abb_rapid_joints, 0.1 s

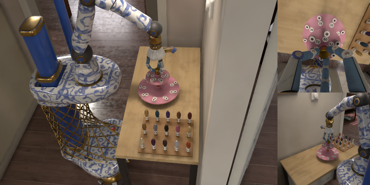R joints -8 12 -9 115 2 53 108, 447 4 1005, 0 0 -100, -34 -94 0, 23, tips 0 -19 145, 20 5 146, -11 14 145. Torso joints 540. Base. Camera 617 -1146 2070, -16 67 -73, 99 15 -9
MoveAbsJ [-8.2,12.2,-8.6,115.0,2.4,52.9,108.2], vmax, fine, tool0;
g_MoveTo 23.0;
Set_thumb [0.0,-19.5,145.4];
Set_index [20.2,4.8,145.7];
Set_middle [-11.4,14.3,145.4];
Set_torso [540.3];
Set_base [0.0,0.0,0.0];

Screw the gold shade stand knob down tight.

MoveAbsJ [-8.8,12.3,-9.3,114.6,2.6,53.0,113.6], vmax, fine, tool0;
g_MoveTo 19.1;
Set_thumb [0.0,8.9,127.9];
Set_index [-21.5,-5.2,116.8];
Set_middle [14.4,-17.2,116.5];
Set_base [-0.1,-0.1,0.0];
